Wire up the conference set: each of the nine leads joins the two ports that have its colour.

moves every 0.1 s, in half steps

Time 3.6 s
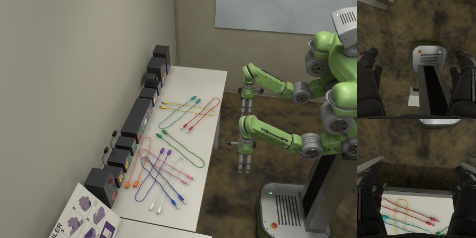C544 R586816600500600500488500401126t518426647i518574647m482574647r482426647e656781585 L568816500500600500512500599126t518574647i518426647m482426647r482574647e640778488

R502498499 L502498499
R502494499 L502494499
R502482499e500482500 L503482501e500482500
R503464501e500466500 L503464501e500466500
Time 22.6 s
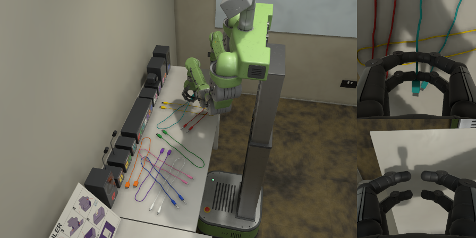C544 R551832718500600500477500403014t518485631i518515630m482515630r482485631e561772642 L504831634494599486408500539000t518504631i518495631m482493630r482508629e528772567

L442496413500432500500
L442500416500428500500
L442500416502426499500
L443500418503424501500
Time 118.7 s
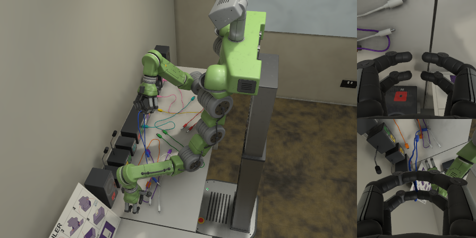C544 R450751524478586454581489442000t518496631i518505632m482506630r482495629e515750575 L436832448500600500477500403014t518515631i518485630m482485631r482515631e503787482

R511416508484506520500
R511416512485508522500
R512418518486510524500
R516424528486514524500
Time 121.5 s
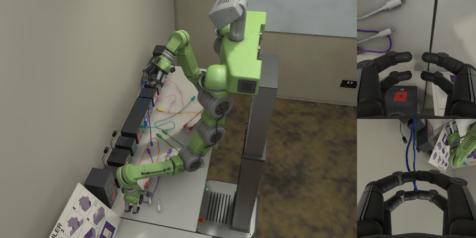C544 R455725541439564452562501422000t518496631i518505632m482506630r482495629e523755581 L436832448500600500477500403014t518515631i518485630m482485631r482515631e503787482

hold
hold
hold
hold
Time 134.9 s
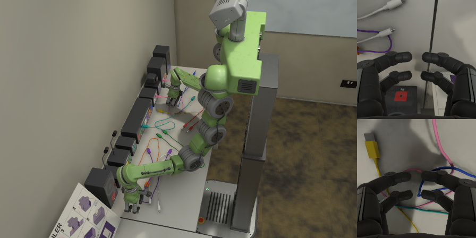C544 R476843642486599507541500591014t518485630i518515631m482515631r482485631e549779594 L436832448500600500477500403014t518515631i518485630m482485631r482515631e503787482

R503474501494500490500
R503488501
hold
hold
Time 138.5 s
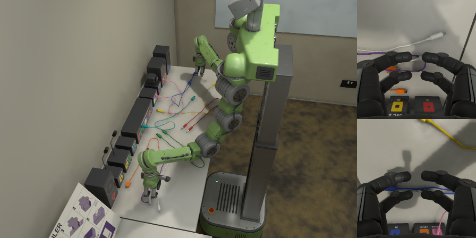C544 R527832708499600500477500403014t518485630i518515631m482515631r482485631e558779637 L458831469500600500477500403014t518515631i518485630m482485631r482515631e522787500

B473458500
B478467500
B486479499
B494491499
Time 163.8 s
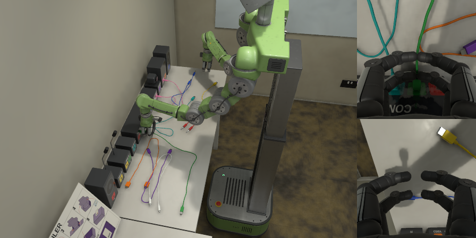C544 R538832718500600500477500403014t518485630i518515631m482515631r482485631e572779650 L443841575504600499476500403000t518507632i518494632m482493630r482509630e512777546

Lt500482485i500527477m500523482r500476482
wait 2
Lt500482486i500526478m500522483r500477483
Lt500489491i500517486m500514490r500485490
Lt500501496i500501495m500501497r500498497
Lt500507499i500492499m500492501r500506501
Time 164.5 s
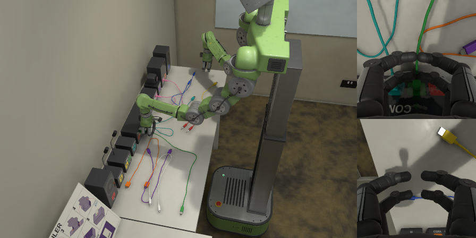C544 R538832718500600500477500403014t518485630i518515631m482515631r482485631e572779650 L443841575504600499476500403000t518508630i518493630m482492629r482509629e512777546

Lt500508499i500491499m500491501r500507501
Lt500508501i500490501m500490502r500507502
Lt500503500i500496500m500490502
Li500499500m500490502r500501500
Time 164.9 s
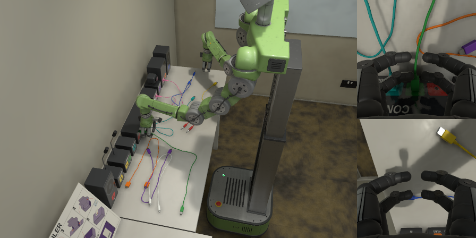C544 R538832718500600500477500403014t518485630i518515631m482515631r482485631e572779650 L443841574504600499476500403016t518516630i518484630m482489629r482516631e512777546

Lt500499500m500490503
Lm500490504r500499500
L497488504m500490504
L504468503
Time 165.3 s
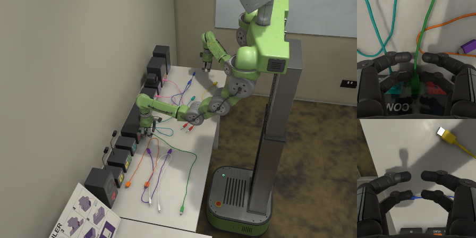C544 R538832718500600500477500403014t518485630i518515631m482515631r482485631e572779650 L443840574504600499476500403015t518515630i518485630m482483631r482515631e512777546

L516450507500504500500m500491503
L542450522500520500500m500502500
L562460541500538500500m500505499
L569478558500548500500m500506498
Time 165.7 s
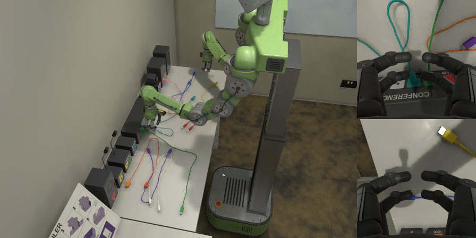C544 R538832718500600500477500403014t518485630i518515631m482515631r482485631e572779650 L452830581503600499458500409015t518515630i518485630m482482632r482515631e518779547

L568492568500554500500m500504499
L562500571500558500500
L561502572500560500500
L561500572502564499500
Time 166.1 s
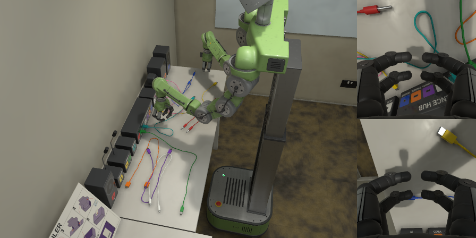C544 R538832718500600500477500403014t518485630i518515631m482515631r482485631e572779650 L465830597501600497423499436015t518515630i518485630m482485631r482515631e525781552

L561500572502566499500
L561498572503566501500
L561500572503566501500
L558500575502566499500
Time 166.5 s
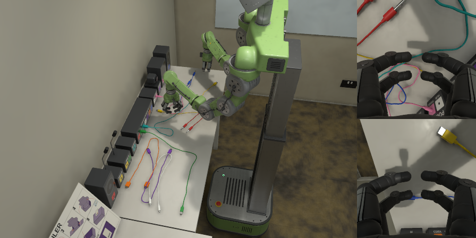C544 R538832718500600500477500403014t518485630i518515631m482515631r482485631e572779650 L478831613500600498402499481015t518515630i518485630m482485631r482515631e531781558

L557498578502564499500
L557498578503562498500
L558498580504558500500
L560500579503554501500
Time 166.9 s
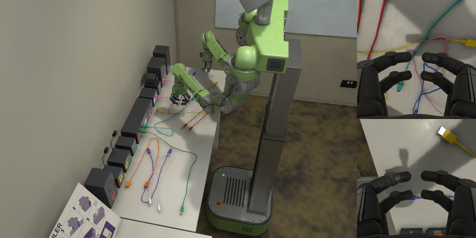C544 R537832718500600500477500403014t518485630i518515631m482515631r482485631e572779650 L489831628500600499402500522015t518515630i518485630m482485631r482515631e534778566

L558510575502550499500
L548534565502542499500
L536556549502530499500
L522560527504516500500
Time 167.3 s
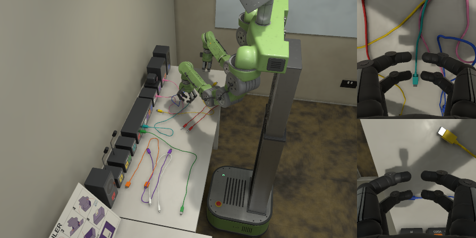C544 R538832718500600500477500403014t518485630i518515631m482515631r482485631e572779650 L501839644500600499415501553015t518515630i518485630m482485631r482515631e536774575

L509548511504504500500
L503526501
L501506497
hold
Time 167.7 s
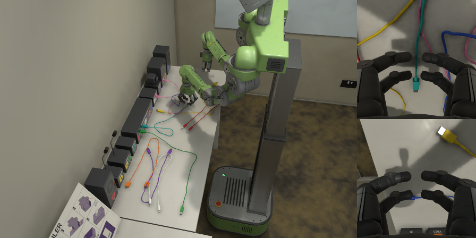C544 R537832718500600500477500403014t518485630i518515631m482515631r482485631e572779649 L501844645500600500415500553015t518515630i518485630m482485631r482515631e536774576

hold
L509502511
L517508523500498500500
L518512524
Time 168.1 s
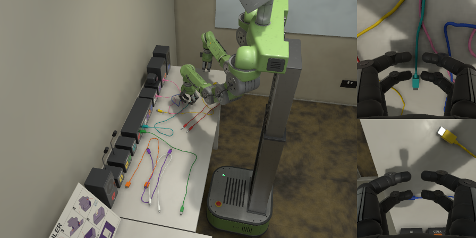C544 R538832718500600500477500403014t518485630i518515631m482515631r482485631e572779650 L503846648500600500415500552015t518515630i518485630m482485631r482515631e536773578

L515518519
L510520513501498502500
L506520503
L504512500
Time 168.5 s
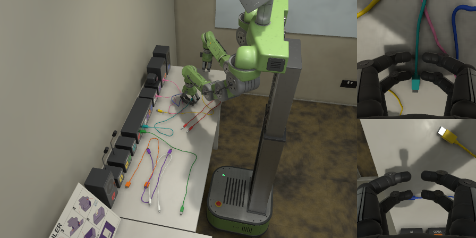C544 R538832718500600500477500403014t518485630i518515631m482515631r482485631e572779649 L505850651500600500414500551015t518515630i518485630m482485631r482515631e536770582

hold
hold
hold
Lt500496500i500505500m500505500r500495500
hold
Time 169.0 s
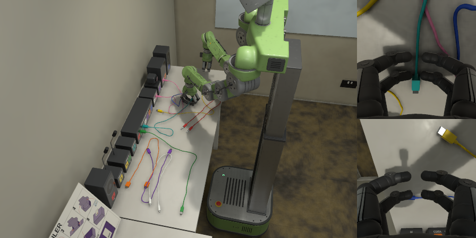C544 R538832718500600500477500403014t518485630i518515631m482515631r482485631e572779650 L505851651500600500414500551011t518513630i518487630m482487631r482513631e536770582

Lt500496500m500505500r500495500
Lt500497500i500505500m500505500r500495500
Lt500497500i500505500m500505500r500495500
Lt500497500m500501500r500500499
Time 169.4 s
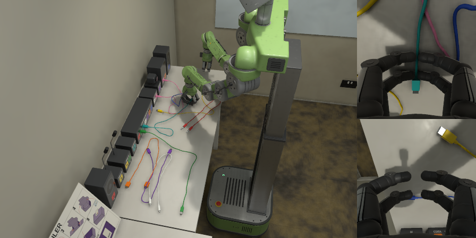C544 R538832718500600500477500403014t518485630i518515631m482515631r482485631e572779650 L505850651500600500414499551001t518509631i518492631m482490631r482510631e536770582

Lt500496500i500505500m500500499r500500499
Lt500496500i500505500
Lt500495500i500506500
Lt500497498i500505497m500505498r500495498
Lt500490493i500516489m500515491r500485491
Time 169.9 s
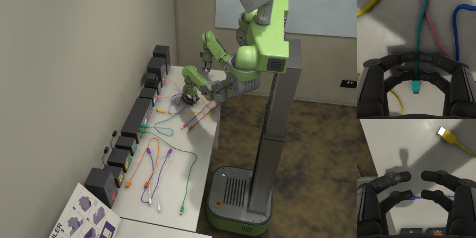C544 R538832718500600500477500403014t518485630i518515631m482515631r482485631e572779650 L505850651499600500414499551000t518508632i518493632m482490631r482510631e536770582

Lt500484487i500524480m500523483r500477483
Lt500483486i500526478m500525481r500476481
Lt500484487i500525479m500524482r500477482
Li500525480r500477483
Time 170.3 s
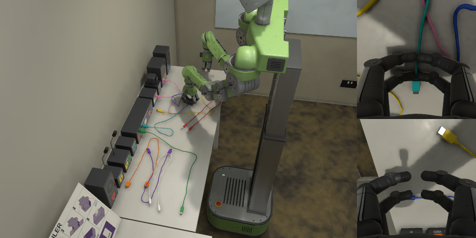C544 R538832718500600500477500403014t518485630i518515631m482515631r482485631e572779650 L505851651500600500414500551000t518507630i518494630m482493629r482508629e536770582

Lm500523483
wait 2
L501492497
L501484497
L501474497
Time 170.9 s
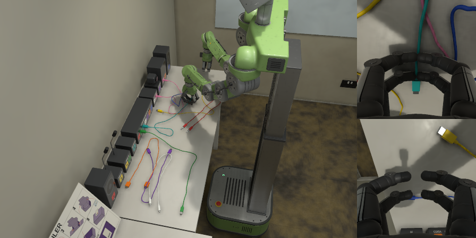C544 R538832718500600500477500403014t518485630i518515631m482515631r482485631e572779650 L505848651499600500414499551000t518507630i518494630m482492629r482508629e537770582

L503468496
L503470498
L503484496
hold
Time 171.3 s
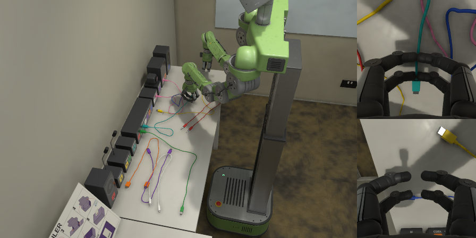C544 R538832718500600500477500403014t518485630i518515631m482515631r482485631e572779650 L505844651499600500414499551000t518507630i518494630m482492629r482508629e537771581

hold
hold
L501472490
L502448478500504500500
L500440454500518500500
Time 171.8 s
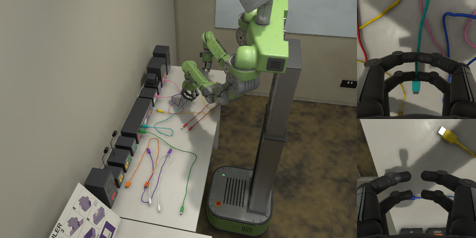C544 R537832718500600500477500403014t518485630i518515631m482515631r482485631e572779650 L505839649499600500415499552000t518507630i518494630m482492629r482508629e538773578

L499446428499530498500i500524481e512536448
L497464408499538498500e512542436
L496486399497544499500e516542429
L494498395497550499500
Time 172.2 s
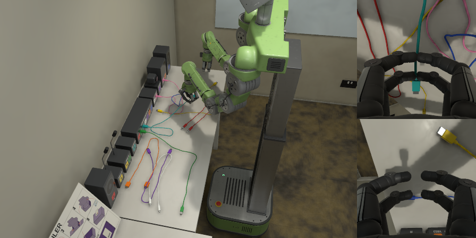C544 R538832718500600500477500403014t518485630i518515631m482515631r482485631e572779650 L504831634500600501429499570000t518507630i518494630m482493629r482508629e541782564

L494502395497552499500
L495502397498554501500
L498500398498556501500
L498500398497556499500
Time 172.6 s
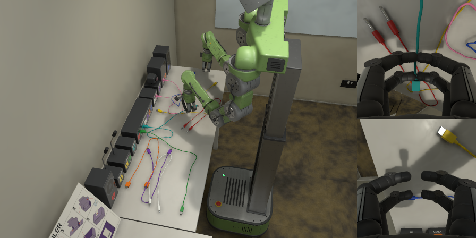C544 R538832718500600500477500403014t518485630i518515631m482515631r482485631e572779650 L502831610499600501465499594000t518507630i518494630m482493629r482508629e546787548

L498500398497556499500
L498500398498556501500
L500500397498556501500
L502500396497554499500
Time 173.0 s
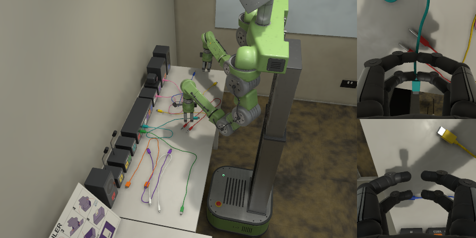C544 R538832718500600500477500403014t518485630i518515631m482515631r482485631e572779650 L501831589499600501506499600000t518507630i518495630m482493629r482508629e554788535

L503502398497550499500
L504510400500546500500
L505524406500542500500
L511554430498534501500
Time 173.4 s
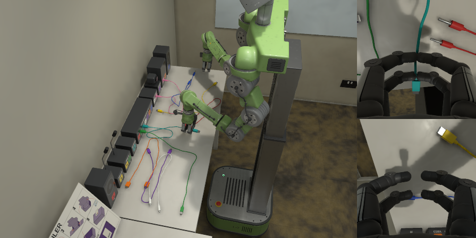C544 R538832718500600500477500403014t518485630i518515631m482515631r482485631e572779650 L502833568500600501540499592000t518507630i518494630m482492629r482508629e564788525

L518580458498524501500
L515578478498512501500
L510560490
L507532496
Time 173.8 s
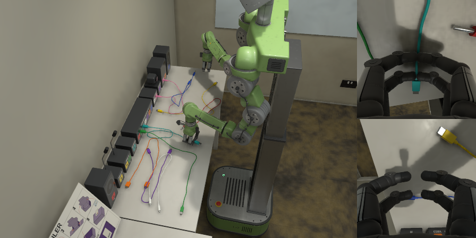C544 R538832718500600500477500403014t518485630i518515631m482515631r482485631e572779650 L504849562500600500550500587000t518507630i518495630m482493629r482508629e570790521

hold
hold
hold
hold
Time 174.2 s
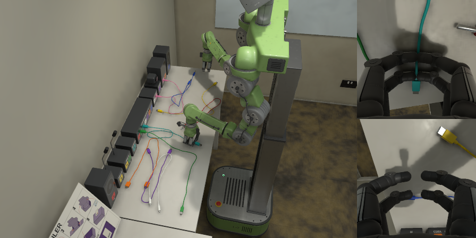C544 R538832718500600500477500403014t518485630i518515631m482515631r482485631e572779650 L505850562500600500550500587000t518507630i518494630m482493629r482508629e571790521

R488494479 Lt500484488
R473488456499500498500 Lt500490492i500517487m500517489r500483489
R459490434500500496500 Lt500500497i500503496m500504497r500496497
R448494419499500494500 L501494497t500507500i500492500m500494501r500506501
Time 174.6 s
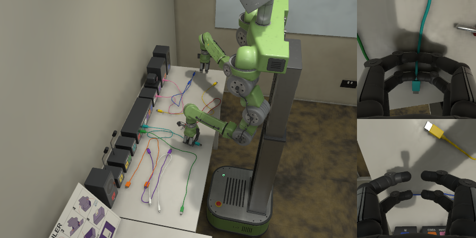C544 R534830713501600500477500403014t518485630i518515631m482515631r482485631e571780645 L505850562500600500550500587000t518507630i518495630m482492629r482508629e570790521

R444498412497500495500 L499472498t500508501i500489501m500492501r500507501
R443498410497500495500 L492446498500498500500t501508501i500489501m500492501r500507501
R442498413497500495500 L468430500500488500500t500504501i500494501m500495501r500504501
R442498413498500492500 L439426497500476500500t500501500i500499500m500499500r500501500
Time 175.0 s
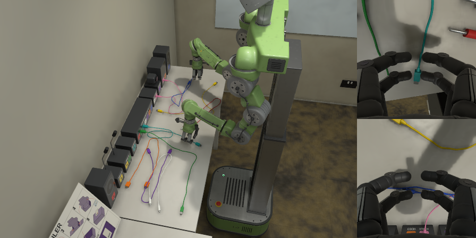C544 R519830692506600499477501403014t518485630i518515631m482515631r482485631e569781639 L501840562499600500547500589016t519516630i518484631m482484631r482515631e568789523

R442498413498498492500 L419438479500464500500t500499500
R442498413496498493500 L409456457499452498500
R442498413496500493500 L407478440499446498500
R444498412497500495500 L411492431500442500500
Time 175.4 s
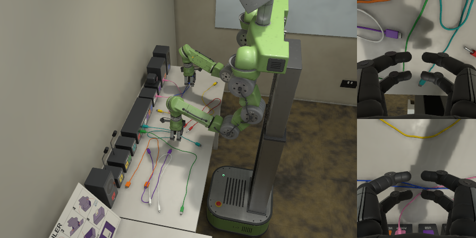C544 R506830673513599498478501403014t518485630i518515631m482515631r482485631e564780635 L482830554501600500515500599015t519515630i518485630m482484630r482515630e553786529

R444496412497500495500 L420500419499436503500
R445496414496500493500 L430500408499428503500
R442496413496500493500 L450500395498418501500
R443498415497500495500e450480484 L469500387498412501500
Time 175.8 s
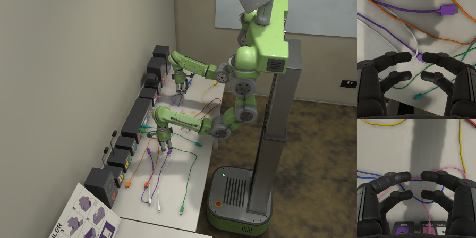C544 R495830657517598497478501403014t518485630i518515631m482515631r482485631e555778632 L468830538500600501470499595015t519515630i518485630m482484630r482515630e541786528

R445498414497500495500e447474484 L488500383498408501500
R445496414497500495500e444480481 L502500384498404501500e494502485
R443498415497500495500 L512500390498402501500
R445504418498500497500 L518500396498404501500
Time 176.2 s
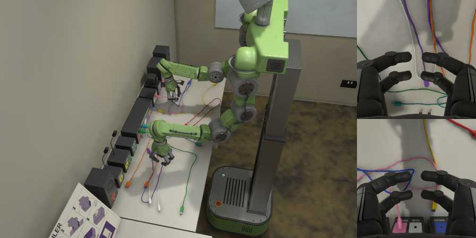C544 R481830636523597495478501402014t518485630i518515631m482515631r482485631e543773628 L465830510500600501411499545015t519515630i518485630m482484630r482515630e539786522

R450528434498500497500 L520500404499404498500
R457554455 L522500412499404498500
R470560480498500501500 L525500417497404499500
R485552497 L527498421497404499500
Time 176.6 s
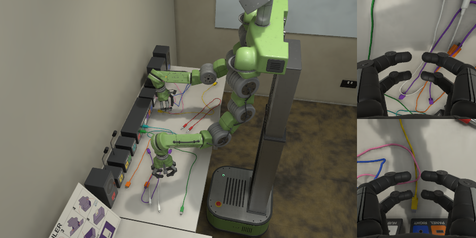C544 R471839625526596495478501402014t518485630i518515631m482515631r482485631e532773625 L469831490500600501403500474015t519515630i518485630m482484630r482515630e539787517

R496530505 L530498426498404501500
L533498429500404500500
L535500428499404498500
L531502428499410498500
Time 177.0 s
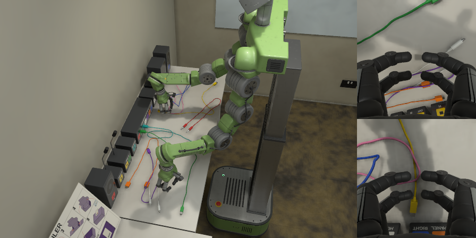C544 R470843625525597494478500402014t518485630i518515631m482515631r482485631e531773625 L475831473500600501445501417015t519515630i518485630m482484630r482515630e539788512

L515504437499434498500
L500502447498460501500
L497500470498482501500
hold
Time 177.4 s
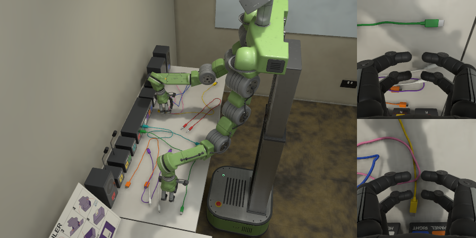C544 R470843625525597495478500402014t518485630i518515631m482515631r482485631e531773625 L477832462500600501477501403015t519515630i518485630m482484630r482515630e537787507

hold
hold
hold
hold
